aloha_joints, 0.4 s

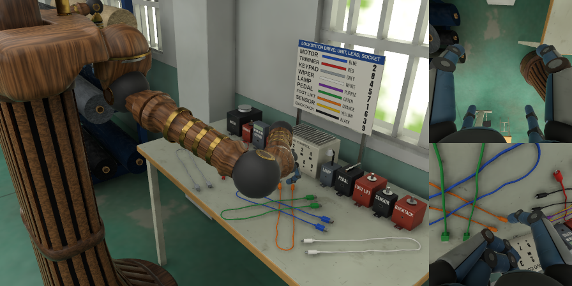R joints 84 77 -108 118 69 -56 3, 604 -381 866, 34 25 -91, 74 53 42, 0, tips 0 33 124, 35 0 179, 0 -31 67, -35 0 179. L joints 107 95 -76 115 101 -100 142, 400 649 1162, 0 0 -100, 67 -74 0, 195, tips 0 110 179, 110 0 179, 0 -110 179, -110 0 179. Torso joints 338. Base. Camera -351 -1149 1640, 57 69 -45, 77 -64 -2
[1.864, 1.659, -1.330, 2.007, 1.757, -1.746, 2.477, 1.00, 0.000, 0.110, 0.179, 0.110, 0.000, 0.179, 0.000, -0.110, 0.179, -0.110, 0.000, 0.179, 1.470, 1.349, -1.888, 2.064, 1.205, -0.974, 0.045, 0.00, 0.000, 0.033, 0.124, 0.035, 0.000, 0.179, 0.000, -0.031, 0.067, -0.035, 0.000, 0.179, 0.338, 0.000, 0.000, 0.000]

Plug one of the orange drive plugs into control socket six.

[1.863, 1.659, -1.330, 2.007, 1.757, -1.746, 2.478, 1.00, 0.000, 0.110, 0.179, 0.110, 0.000, 0.179, 0.000, -0.110, 0.179, -0.110, 0.000, 0.179, 1.462, 1.347, -1.889, 2.051, 1.213, -0.970, 0.025, 0.00, 0.000, 0.034, 0.122, 0.034, 0.000, 0.178, 0.001, 0.008, 0.026, -0.036, 0.000, 0.180, 0.338, 0.000, 0.000, 0.000]
